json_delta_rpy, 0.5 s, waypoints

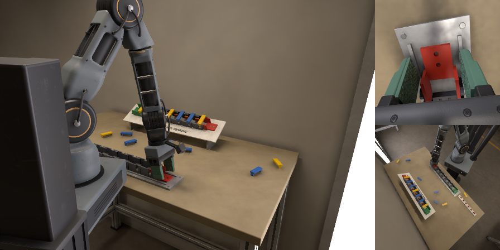R 248 -212 34, -7 -19 -98, -93 37 -1, 55. Base. Camera -558 -397 489, 94 13 -33, 15 -99 3

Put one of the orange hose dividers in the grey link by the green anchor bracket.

{"arm": {"position": {"x": 51.4, "y": 52.3, "z": 46.6}, "rotation": {"roll": 0.0, "pitch": -0.1, "yaw": 0.0}, "grip": 0.25}, "base": {"forward": 0.5, "left": 0.0, "turn_left": 0.0}}
